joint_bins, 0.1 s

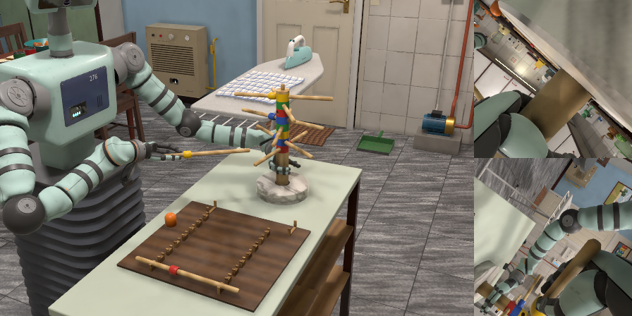R joints 41 41 -64 133 24 -35 -34, 343 59 1021, 80 52 -28, -55 84 0, 6, tips 13 31 104, 18 48 105, 3 50 105. L joints 28 24 18 53 132 -87 -161, 596 317 918, 96 -27 0, 27 96 0, 36, tips 13 -15 105, 18 -64 105, 4 -64 105. Torso joints 306. Base. Camera 1141 -1078 1657, -42 80 -42, 89 46 -2

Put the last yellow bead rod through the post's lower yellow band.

131 110 126 119 126 118 130 0 128 128 128 128 128 128 128 128 128 128 128 128 128 128 128 128 115 128 128 128 128 128 128 128 128 128 128 128 128 128
